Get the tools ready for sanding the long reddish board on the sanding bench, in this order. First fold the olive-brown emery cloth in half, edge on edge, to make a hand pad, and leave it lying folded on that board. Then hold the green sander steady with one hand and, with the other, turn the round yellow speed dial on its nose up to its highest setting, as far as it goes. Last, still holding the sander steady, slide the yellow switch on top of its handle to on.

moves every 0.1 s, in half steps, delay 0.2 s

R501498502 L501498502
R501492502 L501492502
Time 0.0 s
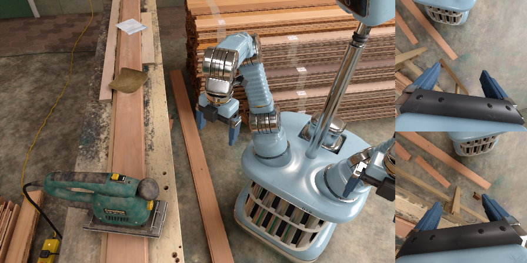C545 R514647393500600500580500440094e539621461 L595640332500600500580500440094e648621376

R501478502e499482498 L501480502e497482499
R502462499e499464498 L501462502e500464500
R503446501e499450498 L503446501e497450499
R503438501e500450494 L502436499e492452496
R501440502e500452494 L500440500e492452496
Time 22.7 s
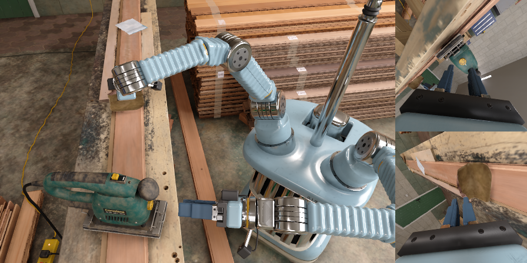C545 R438639439465564568509575434014e525611443 L490643333401509514484424437036e628648328

hold
R502496499
R501496504498500501500
R499498520494500500500
R496500542489500500500
R494500560487500499500
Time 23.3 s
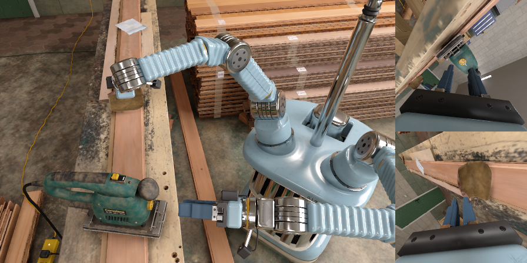C545 R438638439466565568510574434014e525611443 L490643333401509514484424437036e628648328

R495504566484500497500
R496514557484500497500
R497528544487500499500
R500544517
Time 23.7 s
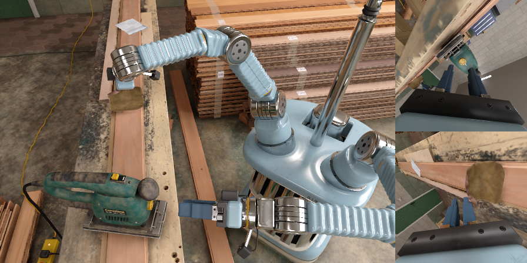C545 R436639449466571562510569428014e526609451 L490643333401509514484424437036e628648328

R504554492
R507554472
R506548466
R508536469
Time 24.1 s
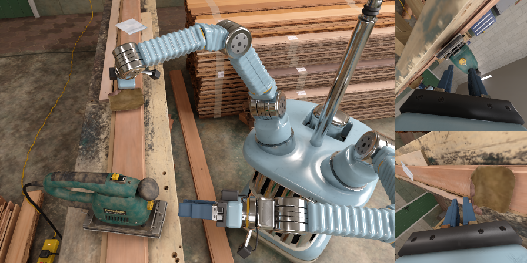C545 R436647453467574558511564424014e526608456 L490643333401509514484424437036e628648328

R506526476
R504516488
hold
R501482502491500499500
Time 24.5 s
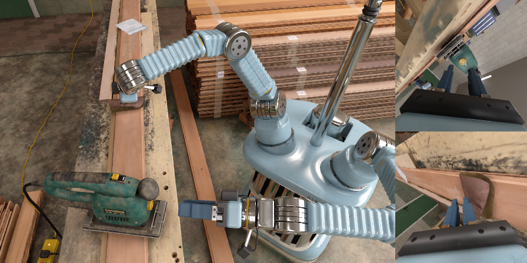C545 R437655448467574558511564424013e526608453 L490643333401509514484424437036e628648328

R501460502482500498494
R491454499472498500500
R483462494464498501500
R473478491460496502500
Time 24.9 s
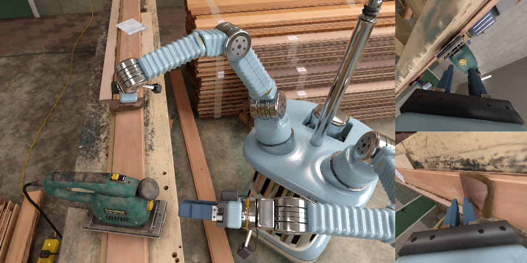C545 R437654447468577555511561421013e526608454 L490643333401509514484424437036e628648328

R470488488456496503500
R468498484457496505500
R473506484459496505500
R484526491464498501500
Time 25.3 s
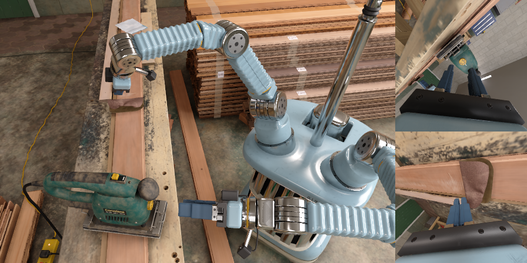C545 R432649445466588533513539409005e525608458 L490643333401509514484424437036e628648328

R495544498470498499500
R500546500476500498500
R503534501483500500500
R503518501
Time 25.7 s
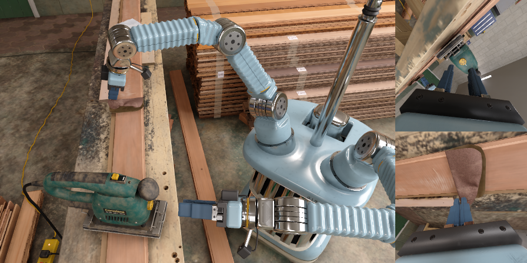C545 R428654443466593511514516402005e524609463 L490643333401509514484424437036e628648328

R503504501
R503484501497500499500
R507464502495500498500
R518448504492500496500
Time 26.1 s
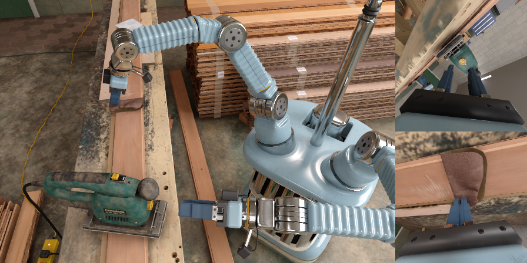C545 R428658443466594503514509401004e525608465 L491643333401509514484424437036e628648328

R534450505492500495500
R556466507490500491500
R574484509489500489500
R578498509489500487500
